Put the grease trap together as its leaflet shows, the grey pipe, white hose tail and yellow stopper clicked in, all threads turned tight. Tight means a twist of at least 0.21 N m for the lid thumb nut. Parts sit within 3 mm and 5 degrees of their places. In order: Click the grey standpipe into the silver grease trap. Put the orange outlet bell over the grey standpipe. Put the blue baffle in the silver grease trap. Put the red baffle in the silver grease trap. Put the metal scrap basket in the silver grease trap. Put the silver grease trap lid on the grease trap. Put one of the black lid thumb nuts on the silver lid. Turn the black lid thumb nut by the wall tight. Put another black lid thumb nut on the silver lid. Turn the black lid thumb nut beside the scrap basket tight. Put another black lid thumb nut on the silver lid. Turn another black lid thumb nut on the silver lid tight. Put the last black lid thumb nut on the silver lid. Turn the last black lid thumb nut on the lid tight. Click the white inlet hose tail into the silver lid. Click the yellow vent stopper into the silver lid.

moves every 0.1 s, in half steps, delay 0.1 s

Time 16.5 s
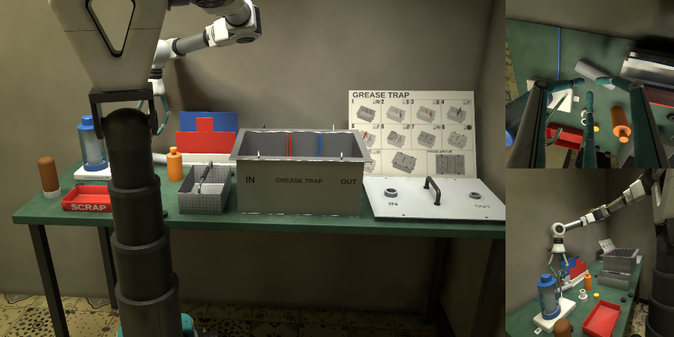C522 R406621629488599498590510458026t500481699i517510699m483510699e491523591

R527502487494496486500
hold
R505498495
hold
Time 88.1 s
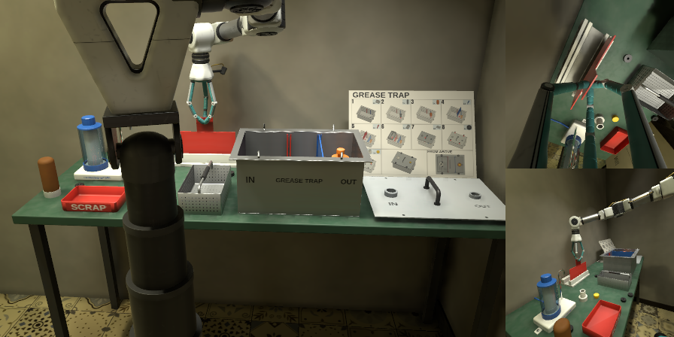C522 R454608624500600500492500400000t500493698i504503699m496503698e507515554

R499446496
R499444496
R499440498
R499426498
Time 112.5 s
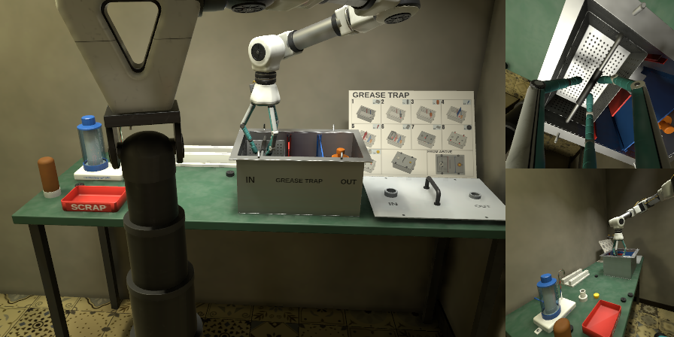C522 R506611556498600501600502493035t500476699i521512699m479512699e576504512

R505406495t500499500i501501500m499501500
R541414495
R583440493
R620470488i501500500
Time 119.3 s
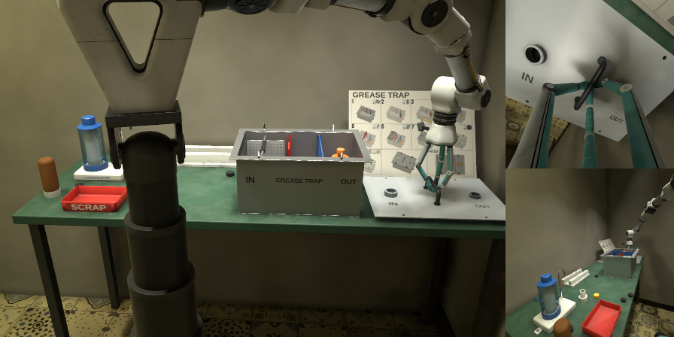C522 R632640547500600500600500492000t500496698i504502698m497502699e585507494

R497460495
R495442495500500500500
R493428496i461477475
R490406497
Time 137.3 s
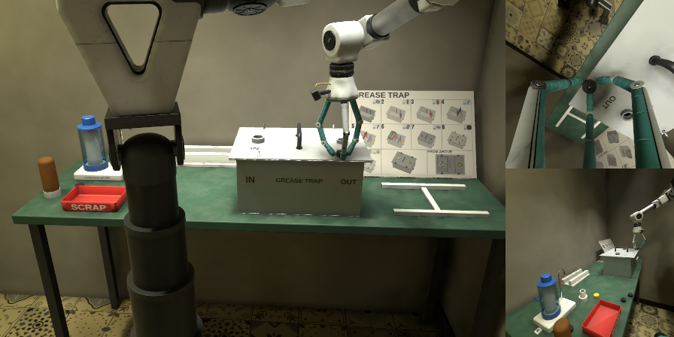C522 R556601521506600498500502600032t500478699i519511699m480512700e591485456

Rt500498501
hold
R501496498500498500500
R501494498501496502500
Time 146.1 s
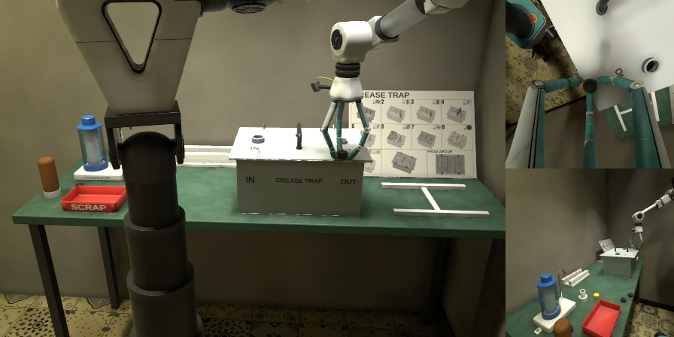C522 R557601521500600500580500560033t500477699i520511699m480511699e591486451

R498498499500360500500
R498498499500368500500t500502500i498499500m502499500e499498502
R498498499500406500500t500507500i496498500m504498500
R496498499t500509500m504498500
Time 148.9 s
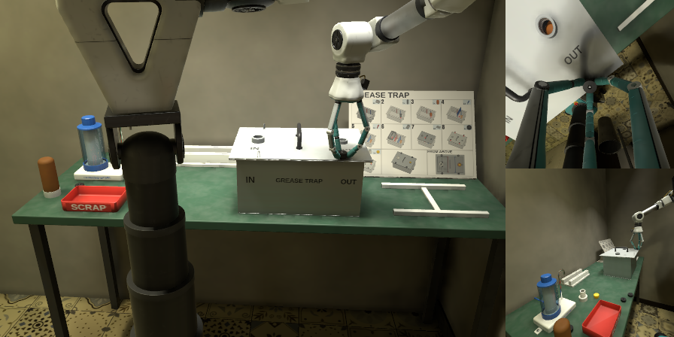C522 R557601521500600500515500401022t500483699i515508699m485509699e591489449

R497496497500638500500i479491492
R496498499500640500500e500514494
R496498499500640500500
R496496499500638500500e500516494
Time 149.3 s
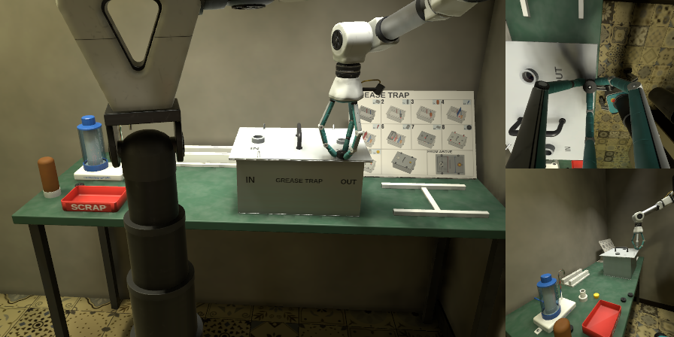C522 R557601521500600500438500422021t500483699i515509699m485509699e591491448

R496496499500638500500
R496498499500638500500e502514494
R496498499500640500500
R496496499500640500500e499518489
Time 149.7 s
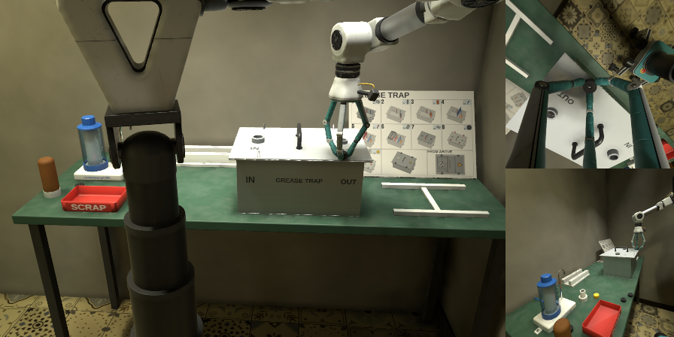C522 R557601521500600500400500492021t500483699i515509699m485509699e591493447

R496496499500638500500
R496496499500630500500t500512496i484493494m515491494e499518489
R498498499500592500500t500504499i495498499m505497499
R498498499500550500500t500499500i501500500m499500500
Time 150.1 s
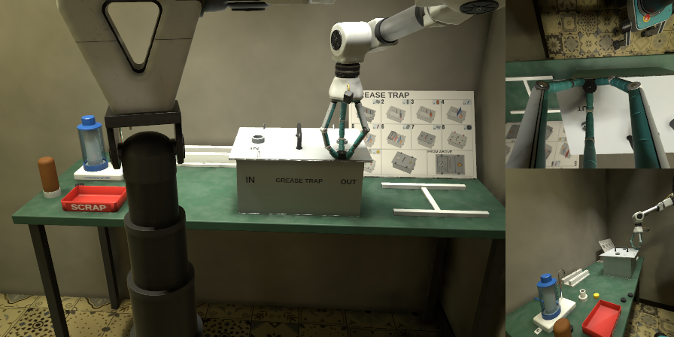C522 R557601521501600500426500567022t500483699i515509699m485509699e591496446

Rt500499500i501501500m499500500
R498498499500498500500t500498500i501501500m498500500
R498498499500456500500t500498500i501501500m498501500
R498498499500410500500t500497500i502501500m498501500e502490501
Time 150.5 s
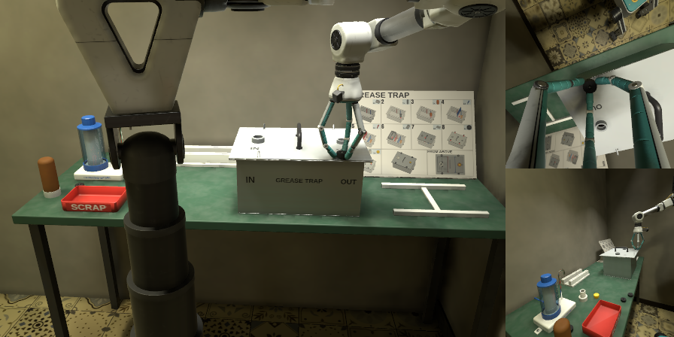C522 R557601521500600500442500582026t500481699i517510699m483510699e591497445

R496498499500378500500t500498500
R496498499500366500500i501501500e501488504
R498496499500362500500t500499500i501501500m499501500
R498496499500362500500e500490506
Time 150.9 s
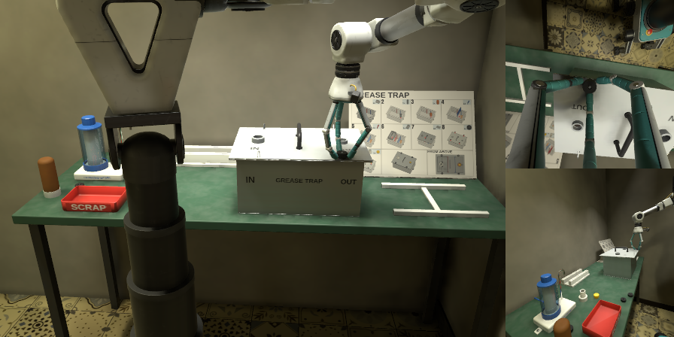C522 R556601521500600500406500534031t500478699i519511699m481511700e591494446

R498498499500360500500t500499500
R498498499500362500500i501500500e500490506
R498498499500362500500
R498498499500362500500e501494504
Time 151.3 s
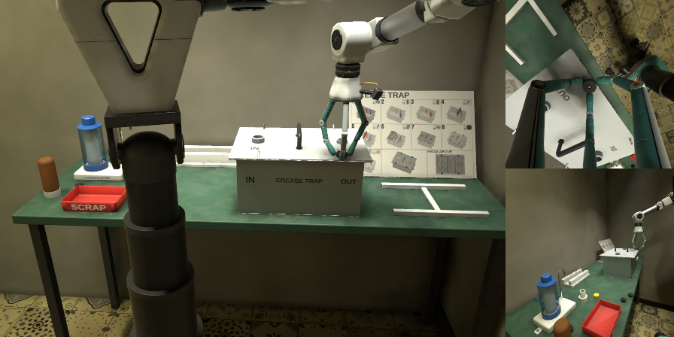C522 R557601521500600500411500454033t500477699i520512699m480512700e591492447

R497498497500360500500
R496498499500360500500e501494504
R496498499500362500500
R498498499500362500500e500496500
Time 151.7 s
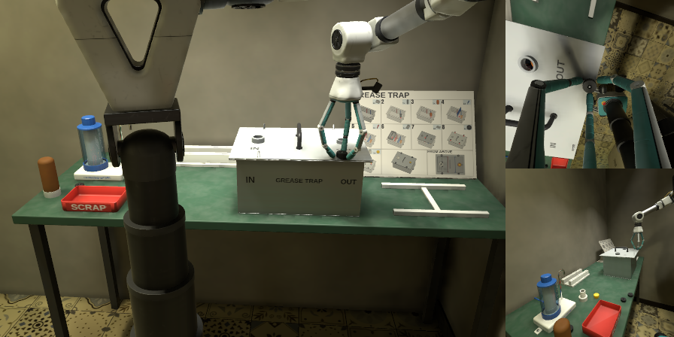C522 R556601521500600500484500401033t500477699i520511699m480512700e591490449

R498498499502362501500
R499498498502362501500
R499496498500362500500e499492502
R498498499501362498500
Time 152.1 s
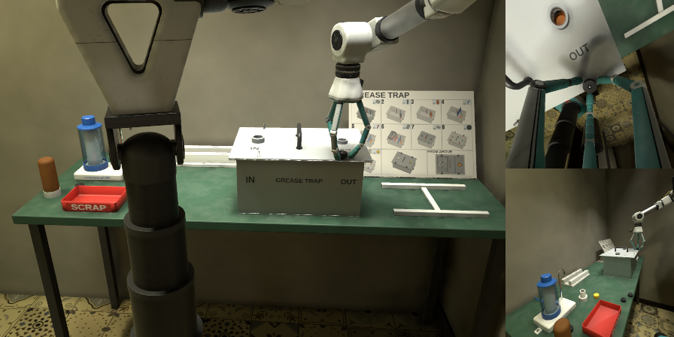C522 R557601521500600500562500421033t500477699i520511699m480512700e591488449

R498498501500362500500
R498498499500362500500e501490504
R498498499500362500500
R496498499500360500500e501492502
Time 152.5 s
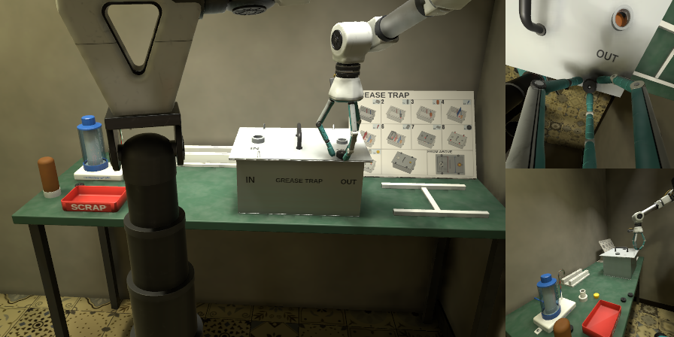C522 R557601521500600500598500481033t500477699i520511699m480512700e591487450

R496498499500360500500
R499498498500362500500e499494504
R499498498500362500500
R498498499500362500500e499498502
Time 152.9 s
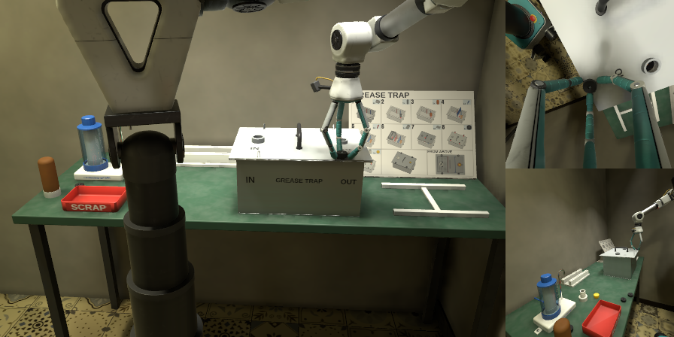C522 R556601521500600500580500560033t500477699i520511699m480512700e591485451

R498496499500362500500
R496498499500368500500t500502500i498499500m503498500
R498496499500406500500t500507500i496498500m504497500
R496498499t500504500i496498500m504497500
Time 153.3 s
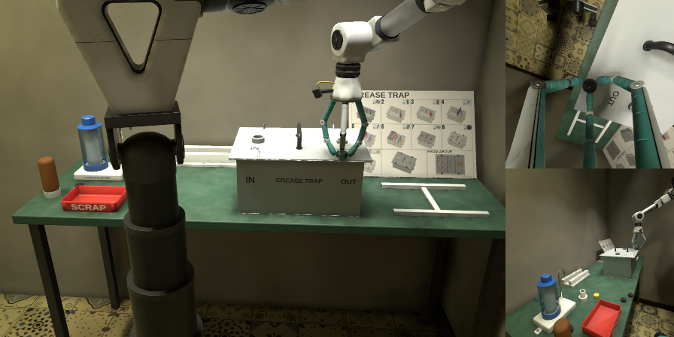C522 R557601521500600500511500599032t500478699i520511699m481511700e591484452

R498498499500484500500t500504500i496498500m504497500
Rt500499500i496498500m501500500e501504498
Rt500501500i499499500m502500499
Rt500507498i492495497m510495497
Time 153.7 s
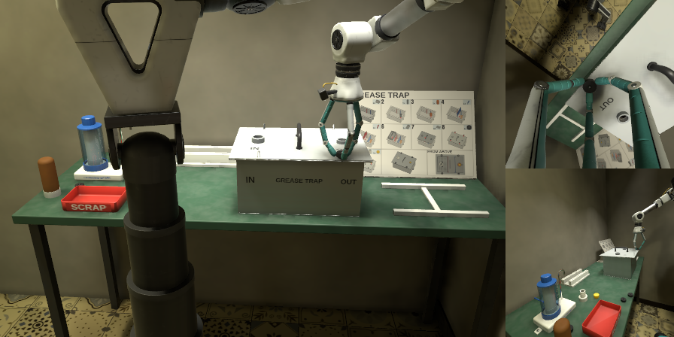C522 R556601521500600500489500599025t500481699i516509700m483509700e591484452

Rt500512496i485492494m516491494
Ri485491494m516491494
hold
hold
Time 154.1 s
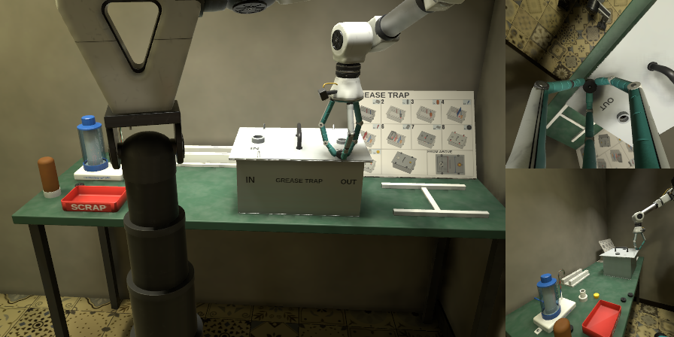C522 R557601521500600500489500599022t500483699i515509699m484508699e591484452

R498498499
Rm515492495
hold
hold
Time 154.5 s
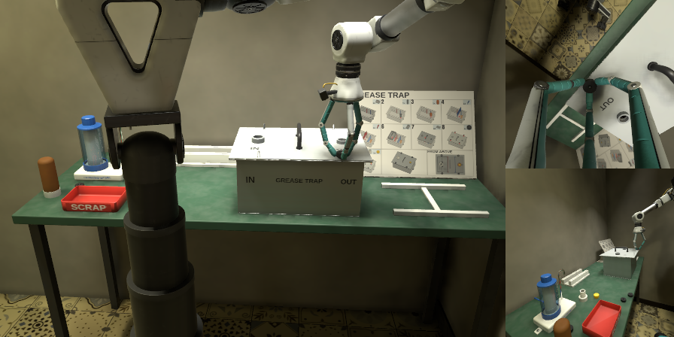C522 R557601521500600500489500599022t500483699i515509699m485508699e591484452

R498498499501546498500
R498498499501592498500e501506498
R498498499500626500500
R498498499500636500500i484494495e501514490
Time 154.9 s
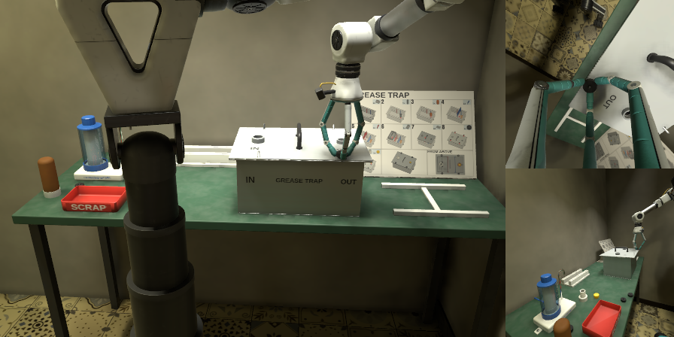C522 R557601521500600500511500599022t500483699i516508699m486509699e591484452

R498498499500638500500
R498498499500638500500
R498498499500638500500t500512497i482493494m515490494e502506494
R498498499500638500500i483494494
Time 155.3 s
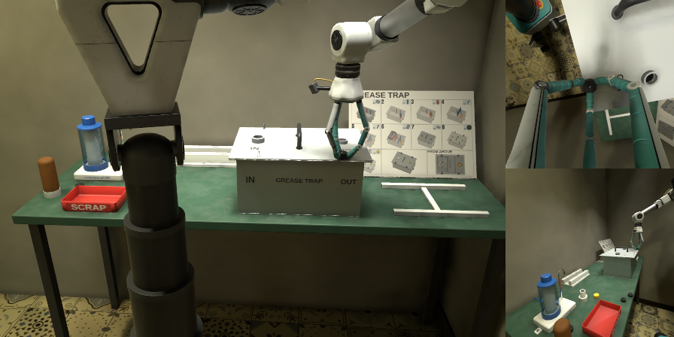C522 R557601521500600500580500560022t500482699i516508699m485509699e591486451

R498498499500640500500t500511497i484494495m513491495e501514490
R498498499500640500500
R498498499500640500500m514492495
R498498499500638500500i484493494m515491494e500510492
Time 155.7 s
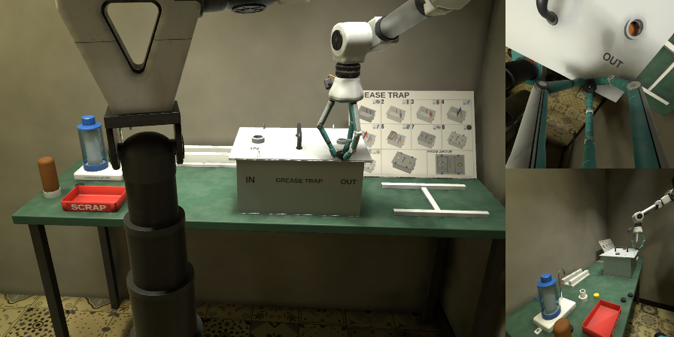C522 R557601521500600500598500482022t500482699i515508699m485508699e591487450

R498498499501638498500i485494495m514492495
R498498499501638498500t500512496i483493494m517490494e501514490
R498498499500638500500t500511497i485494495m515491495
R498498499500638500500t500512496i483493494m517490493
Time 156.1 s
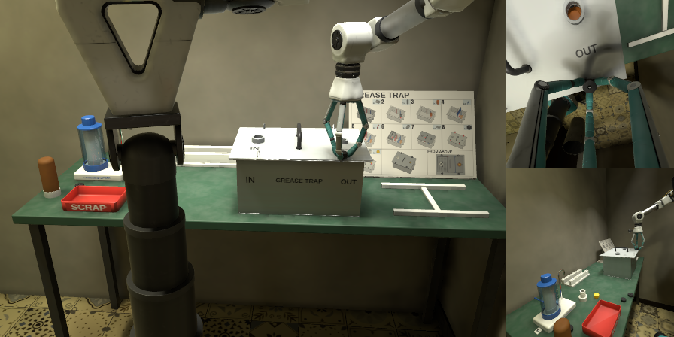C522 R557601521500600500545500410022t500483699i515509699m485508700e591489449

R499498498500638500500t500510497i485493495m515491494e500512494
R499498498500638500500t500511497m516491494
R498498499500640500500t500510497m515491494
R499498498500640500500t500512496i483492494m517490493e499510496
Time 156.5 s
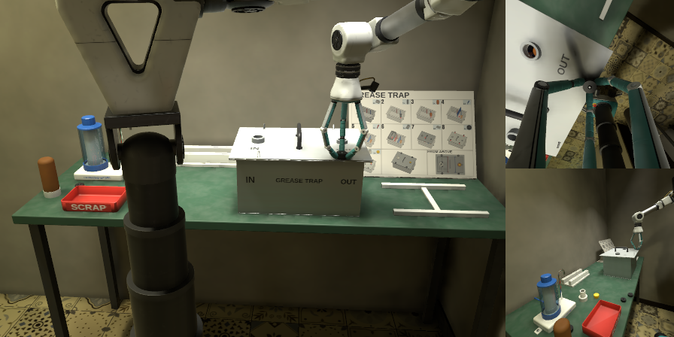C522 R557601521500600500465500406022t500483699i515509699m485509699e591491448

R498498499500638500500t500511497i484493495m516490494
R498498499500638500500t500512496i482491493m518489493e500518494
R498498499500638500500t500510497i484492494m516490494
R498498499500638500500t500512496i482491493m518489492e500516494
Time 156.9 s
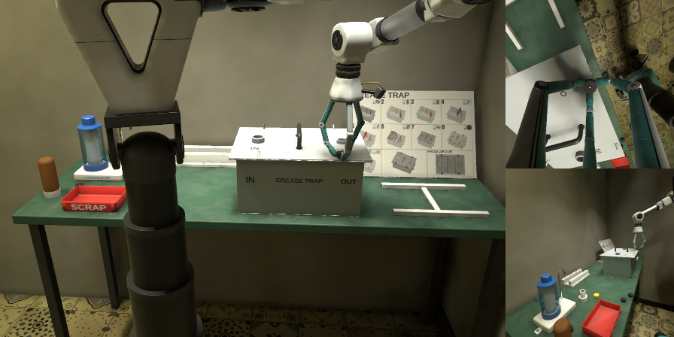C522 R557601521500600500412500453022t500483699i515509699m485509699e591492447

R498498499500638500500t500510497i485493494m515491494
R498498499500638500500
R498498499500640500500
R498498499500632500500t500508498i487494496m511492496
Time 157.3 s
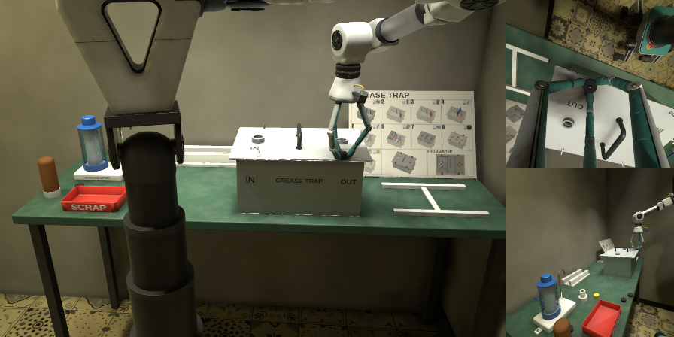C522 R557601521500600500409500543022t500483699i516509699m485509699e591494446

R498498499500594500500t500503499i495498499m504497499
R498498499500550500500t500499500i500501500m499500500
Rt500499500i501501500m499501500
R498498499500496500500t500498500i501501500m498501500
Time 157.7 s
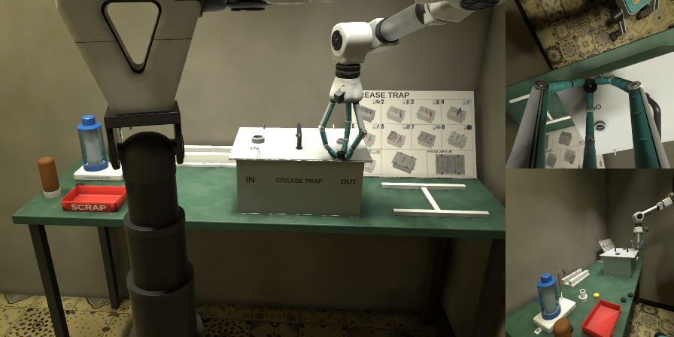C522 R557601521500600500442500581024t500482699i517509699m485510700e591494447

R496498499500456500500t500498500i501501500m498501500
R496498499500412500500t500497500i502502500m497501500
R496498499500380500500t500499500
R498498499500370500500t500499500m498501500
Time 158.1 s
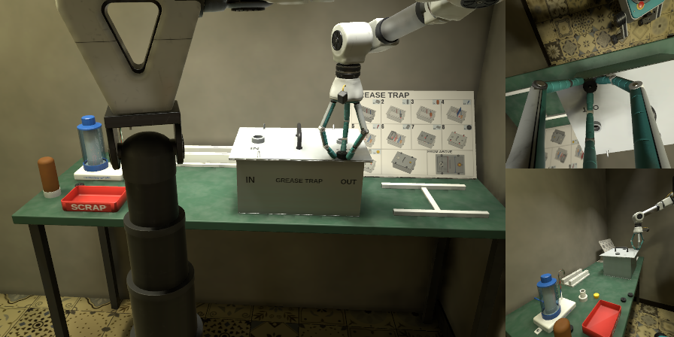C522 R557601521500600500421500561030t500479699i519511700m482511700e591492448

R498498499500366500500t500499500e500516492
R498498499501366498500
R498498499501366498500t500499501e500514494
R497498497501366498500
